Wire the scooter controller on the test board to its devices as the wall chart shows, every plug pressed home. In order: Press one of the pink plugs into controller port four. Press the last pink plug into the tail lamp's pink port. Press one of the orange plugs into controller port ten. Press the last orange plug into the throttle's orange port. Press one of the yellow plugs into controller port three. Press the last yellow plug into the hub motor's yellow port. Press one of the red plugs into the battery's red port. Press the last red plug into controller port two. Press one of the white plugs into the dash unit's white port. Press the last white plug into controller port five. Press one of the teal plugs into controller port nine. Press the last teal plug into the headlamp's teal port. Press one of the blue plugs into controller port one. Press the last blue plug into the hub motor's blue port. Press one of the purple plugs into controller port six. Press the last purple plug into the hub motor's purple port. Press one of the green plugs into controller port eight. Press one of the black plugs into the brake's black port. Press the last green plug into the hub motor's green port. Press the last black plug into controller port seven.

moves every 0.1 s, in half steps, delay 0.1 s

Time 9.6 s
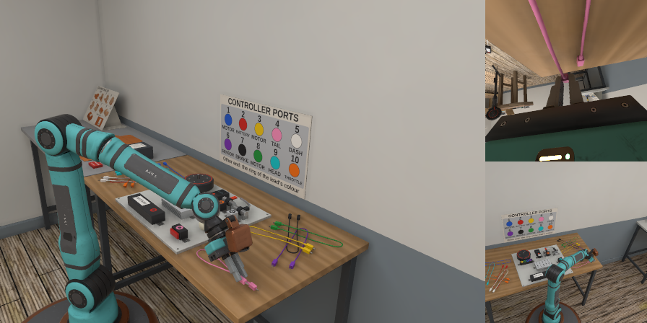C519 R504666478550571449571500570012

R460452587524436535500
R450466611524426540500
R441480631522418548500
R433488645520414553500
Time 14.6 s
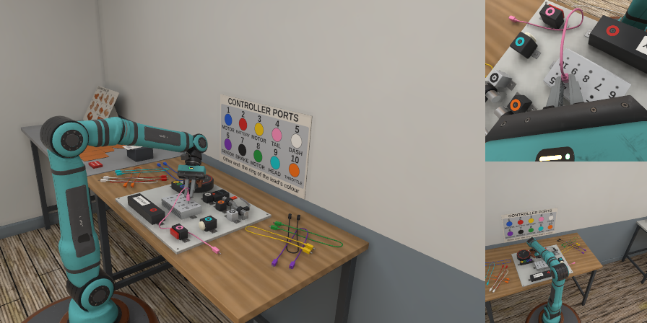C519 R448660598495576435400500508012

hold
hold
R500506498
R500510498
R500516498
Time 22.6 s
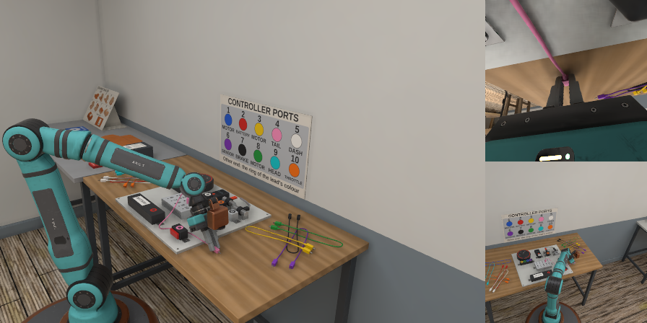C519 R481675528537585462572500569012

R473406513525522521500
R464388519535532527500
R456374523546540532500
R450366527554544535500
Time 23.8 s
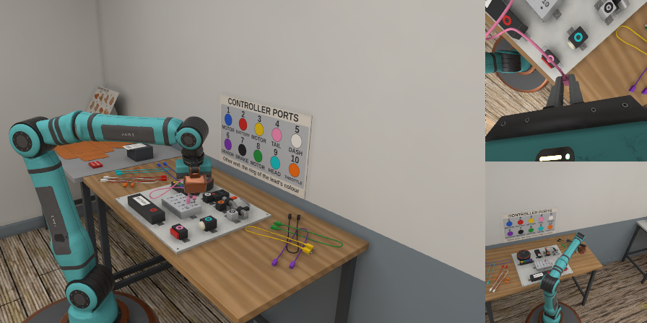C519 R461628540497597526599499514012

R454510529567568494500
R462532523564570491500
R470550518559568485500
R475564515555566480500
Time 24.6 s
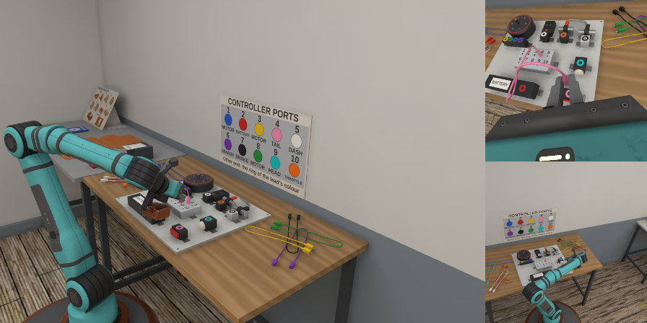C519 R449640548541561568586499449012

R493578500
R496566501
R497550499
R499536498
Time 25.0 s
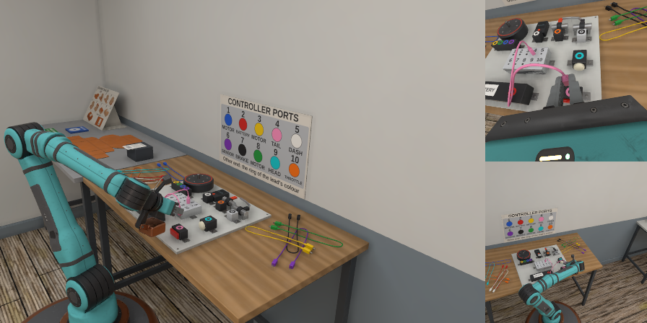C519 R448651548547557568582500443012

R499524498
R501516497
hold
hold
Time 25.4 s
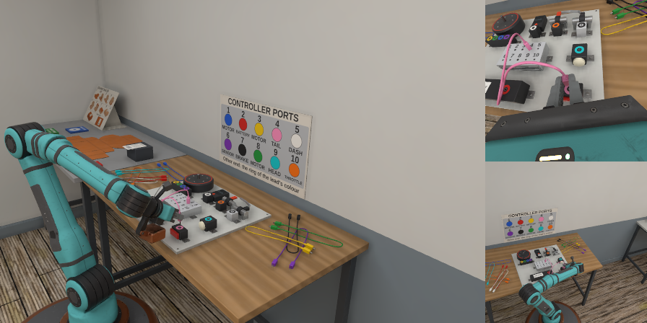C519 R448656549547557568582500443012

hold
hold
R497502495
R494508492
R494512492498500501500
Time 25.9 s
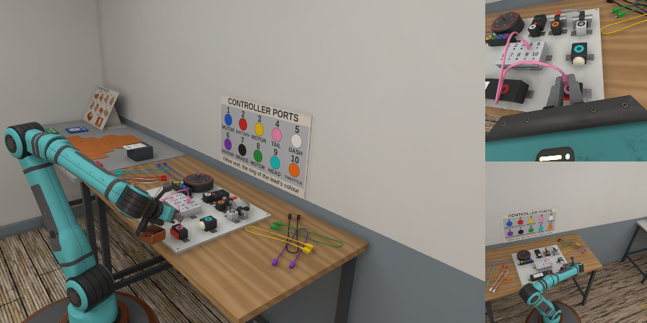C519 R448656548547557567582500443012

R495516493
R498516497
R498514497
hold
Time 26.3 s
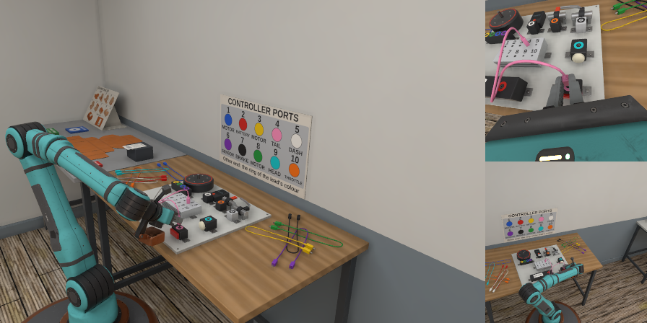C519 R447659548547558567582500443012

R498506497
hold
hold
hold
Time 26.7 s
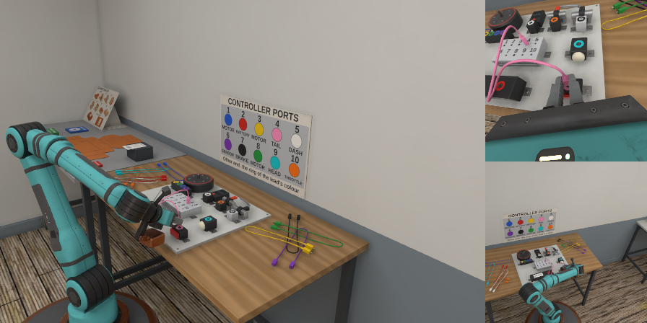C519 R447660548547557567582499443012

R498506497
R499510498
R499516498
R499518498
R499520498
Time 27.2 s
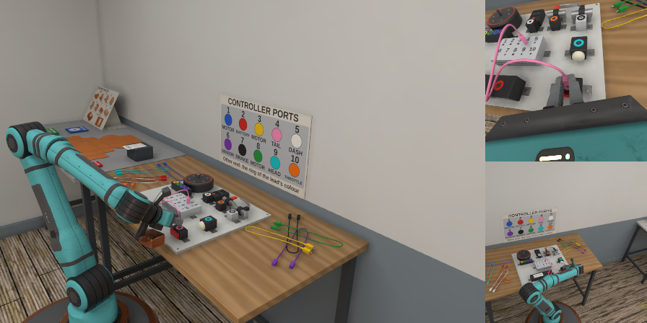C519 R447661548547557567582499443012

R499522498
hold
hold
R499510498
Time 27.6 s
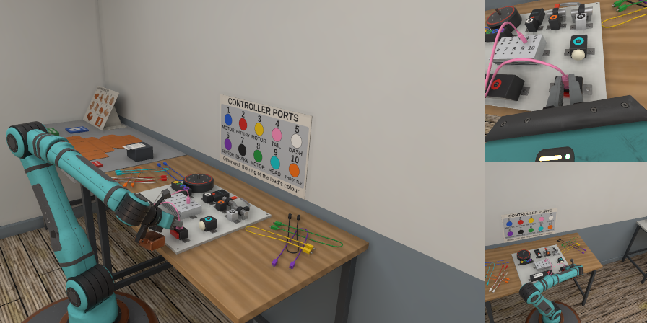C519 R447662548547556568582499443012

R499506498
R499500498
R499498498
R499496498
hold
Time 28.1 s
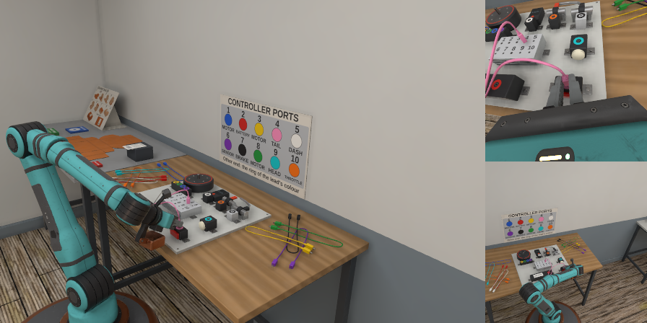C519 R447662548547557567582500443012

hold
R498496497500500500510
R498496497502500499507
hold
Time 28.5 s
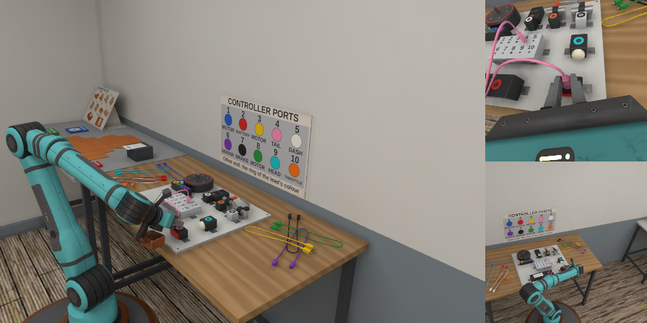C519 R447662548547558567582500443022

hold
R499498498
R497490495
R494478492
R489454484498496501500
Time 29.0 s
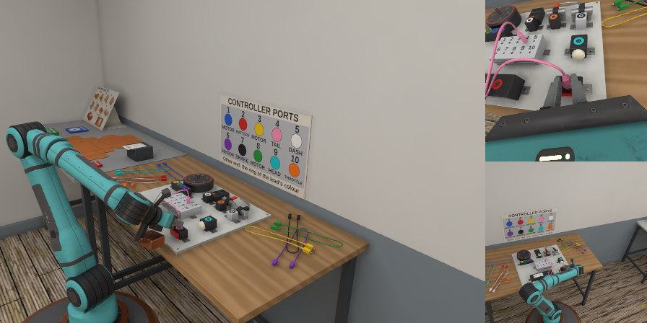C519 R447661547547557567582500443019

R484428477497490502500
R481394472492480506500
R478368474488468508500
R475352490482452509500
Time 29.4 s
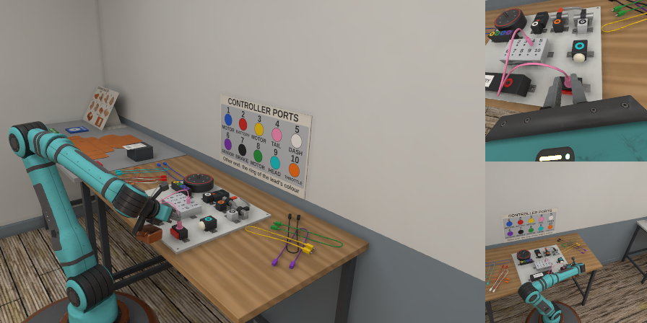C519 R445653545544559568584499446019

R469346511477440511500
R461364542473432509500
R451386570473430507500
R442422589474432504500
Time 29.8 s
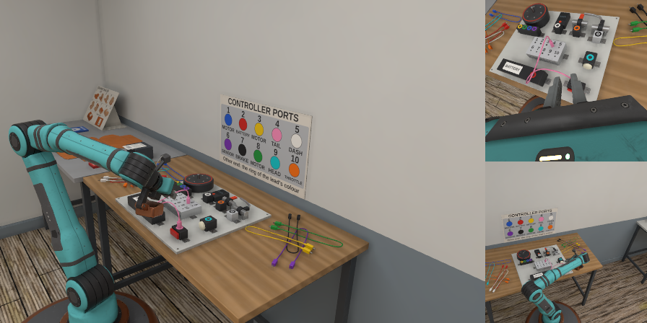C519 R441631545522568569595499470019

R440450599478436503500
R440472602480440500500
R442484602486440501500
R442492600488440498500
